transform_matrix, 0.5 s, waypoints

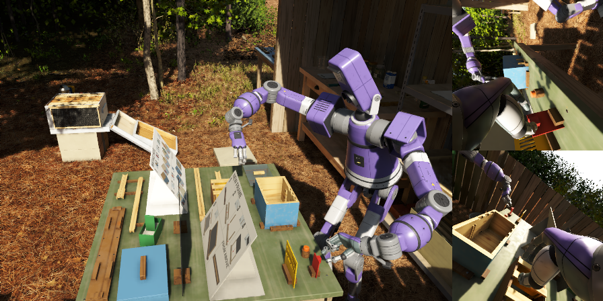R 506 -343 214, 7 11 -99, 55 83 14, 29, tips 15 24 124, 23 69 125, 6 69 125, -10 40 67. L 602 216 81, 68 -48 -55, 57 82 -1, 16, tips 15 -25 124, 15 -68 126, 6 -43 75, -10 -40 66. Base. Camera 1542 707 988, -60 -67 -44, -75 66 1
right matrix: -0.835 0.545 0.074 0.506 0.550 0.827 0.114 -0.343 0.001 0.136 -0.991 0.214; gripper: 0.029; thumb: 0.015 0.024 0.124; index: 0.023 0.069 0.125; middle: 0.006 0.069 0.125; ring: -0.010 0.040 0.067
left matrix: -0.458 0.569 0.683 0.602 0.312 0.822 -0.476 0.216 -0.832 -0.005 -0.554 0.081; gripper: 0.016; thumb: 0.015 -0.025 0.124; index: 0.015 -0.068 0.126; middle: 0.006 -0.043 0.075; ring: -0.010 -0.040 0.066
base: 0.000 0.000 0.000

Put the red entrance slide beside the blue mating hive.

right matrix: -0.835 0.545 0.074 0.506 0.550 0.827 0.114 -0.343 0.001 0.136 -0.991 0.213; gripper: 0.030
left matrix: -0.466 0.562 0.684 0.621 0.314 0.827 -0.466 0.204 -0.828 -0.003 -0.561 0.070; index: 0.016 -0.068 0.125
